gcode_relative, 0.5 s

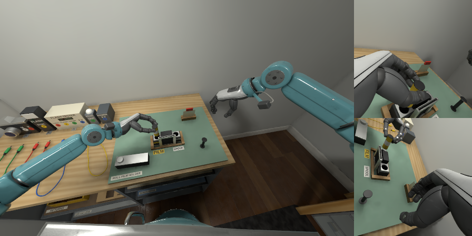R 500 -176 195, 0 0 -100, 50 87 0, 34, tips 15 22 124, 21 72 125, 4 71 125. L 458 115 140, -5 -90 -43, -100 5 1, 18, tips 16 -29 124, 21 -62 126, 4 -62 125. Base. Head 2 48. Camera 135 2 557, 67 2 -74, 3 -100 0

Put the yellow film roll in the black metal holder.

T1 G91 G1 X0.0 Y0.0 Z0.0 A0.0 B0.0 C0.0 S34.4
T2 G91 G1 X1.8 Y-0.9 Z-22.5 A0.9 B1.6 C0.1 S3.8
